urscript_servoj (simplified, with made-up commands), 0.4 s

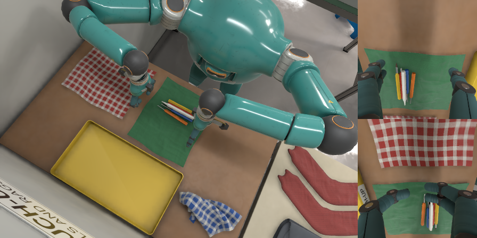R joints 114 80 -60 130 106 -96 -101, 402 -188 872, 1 0 -100, -100 0 -1, 26, tips 0 -23 131, 12 21 132, -12 21 132. L joints 149 57 -97 120 -66 74 87, 402 54 875, 1 0 -100, 100 -1 1, 126, tips 0 75 146, 12 -74 147, -12 -74 147. Torso joints 312. Base. Camera 670 58 1669, -31 -10 -95, -48 87 7
right: servoj([1.9852, 1.3878, -1.0394, 2.2643, 1.8488, -1.6794, -1.7697])
right: rq_move(202)
right: set_thumb([0.000, -0.023, 0.131])
right: set_index([0.012, 0.021, 0.132])
right: set_middle([-0.012, 0.021, 0.132])
left: servoj([2.6052, 0.9986, -1.6987, 2.1030, -1.1506, 1.2963, 1.5223])
left: rq_move(0)
left: set_thumb([0.000, 0.075, 0.146])
left: set_index([0.012, -0.074, 0.147])
left: set_middle([-0.012, -0.074, 0.147])
set_torso([0.312])
set_base([0.000, 0.000, 0.0000])

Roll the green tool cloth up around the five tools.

right: rq_move(0)
right: set_thumb([0.000, -0.071, 0.146])
right: set_index([0.012, 0.073, 0.147])
right: set_middle([-0.012, 0.073, 0.147])
left: set_index([0.012, -0.074, 0.146])
left: set_middle([-0.012, -0.074, 0.146])
set_base([0.000, 0.000, -0.0001])
